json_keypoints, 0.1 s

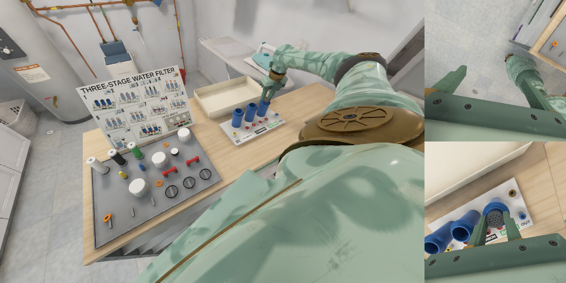R 366 -695 125, 9 -5 -99, -48 -88 0, 32. L 318 466 334, 0 0 -100, 0 -100 0, 110. Base. Head -43 52. Camera 98 -51 576, 44 -42 -79, -69 -73 0
{"right": {"points": [354.7, -690.1, 244.8, 378.2, -672.8, 125.6, 353.3, -718.2, 125.3]}, "left": {"points": [317.5, 466.0, 454.0, 317.6, 401.0, 334.0, 317.5, 531.0, 334.0]}, "base": [0.0, 0.0, 0.000], "head": [-0.757, 0.914]}

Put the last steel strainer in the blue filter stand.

{"right": {"points": [355.2, -691.8, 244.5, 381.4, -667.7, 125.5, 350.8, -723.7, 124.6]}, "left": {"points": [317.7, 466.2, 453.9, 317.7, 401.2, 333.9, 317.6, 531.2, 333.9]}, "head": [-0.755, 0.914]}
